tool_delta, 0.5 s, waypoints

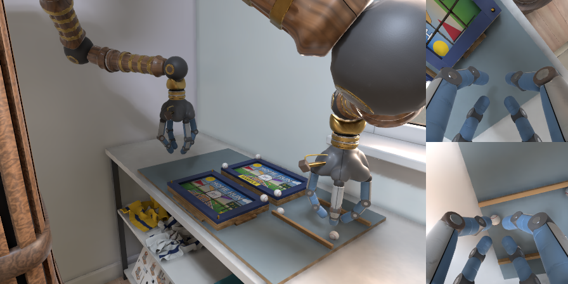R 307 405 675, 0 100 -1, 41 1 91, 31, tips 0 -25 179, 25 0 179, 0 25 179, -26 0 179. L -124 362 1063, 1 100 0, -82 0 -58, 44, tips 0 32 179, 32 0 179, 0 -32 179, -31 0 178. Base. Camera 488, 0 31 95, 100 0 0

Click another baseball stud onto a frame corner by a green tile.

R493499518500499501499t500500500i500500500m500500500r500499501 L499500501499500500501i500500500m500499500r500500500 B500500500
